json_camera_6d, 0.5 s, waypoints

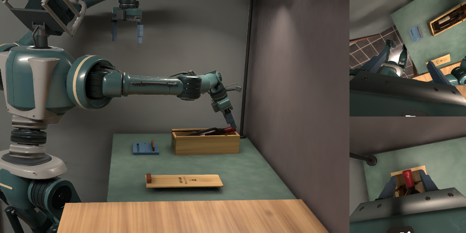R 236 28 1888, 40 86 32, 17 28 -95, 61. L -187 -301 1757, -3 96 27, 85 17 -50, 110. Base. Camera 1486, 3 -96 -27
{"right": {"position": [0.236, 0.028, 1.888], "rotation": [0.903, -0.429, 0.032, 0.165, 0.277, -0.947], "gripper": 0.061}, "left": {"position": [-0.187, -0.301, 1.757], "rotation": [0.529, -0.212, 0.822, 0.848, 0.170, -0.502], "gripper": 0.110}, "base": [0.000, 0.000, 0.000]}

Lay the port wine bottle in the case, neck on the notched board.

{"right": {"position": [0.236, 0.037, 1.891], "rotation": [0.901, -0.433, 0.035, 0.169, 0.276, -0.946], "gripper": 0.036}, "left": {"position": [-0.187, -0.301, 1.758], "rotation": [0.529, -0.212, 0.822, 0.848, 0.170, -0.502], "gripper": 0.110}, "base": [0.000, 0.000, 0.000]}
